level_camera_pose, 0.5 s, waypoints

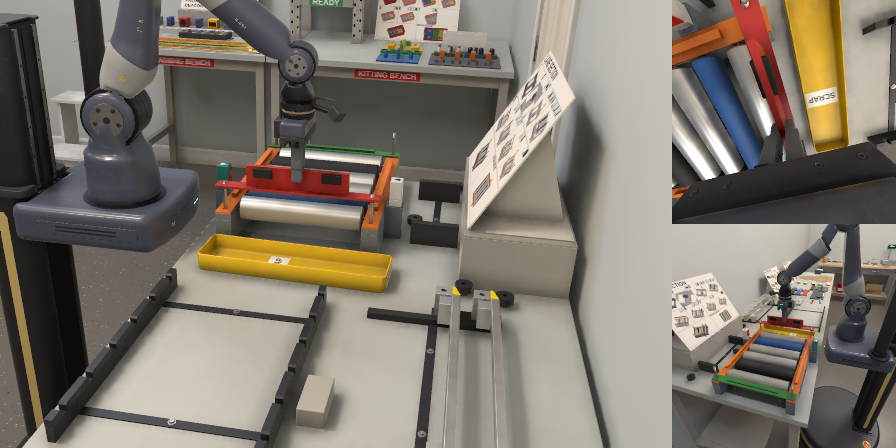R -61 502 1330, 0 100 0, -17 0 -98, 8. Base. Camera 666, 1 42 91, 100 -3 0
R485626583500600500483500402008 B500500500

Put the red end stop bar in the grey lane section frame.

R484631582500600500483500402000
